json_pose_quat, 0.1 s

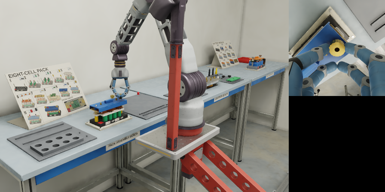R 688 -13 998, -8 7 -99, -66 -75 0, 22, tips 18 -18 146, 18 19 147, -18 8 144, -18 -8 144. Base. Camera -374 989 1430, 64 -72 -29, -74 -67 1
{"arm": {"position": [0.688, -0.013, 0.998], "rotation": [0.018, -0.935, 0.352, 0.051], "gripper": 0.022, "thumb": [0.018, -0.018, 0.146], "index": [0.018, 0.019, 0.147], "middle": [-0.018, 0.008, 0.144], "ring": [-0.018, -0.008, 0.144]}, "base": [0.000, 0.000, 0.000]}

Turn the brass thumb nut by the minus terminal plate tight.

{"arm": {"position": [0.696, -0.008, 0.998], "rotation": [0.030, -0.825, 0.562, 0.045], "gripper": 0.007, "thumb": [0.018, -0.015, 0.145], "index": [0.018, 0.012, 0.145], "middle": [-0.018, 0.009, 0.144], "ring": [-0.018, -0.009, 0.144]}, "base": [0.000, 0.000, 0.001]}
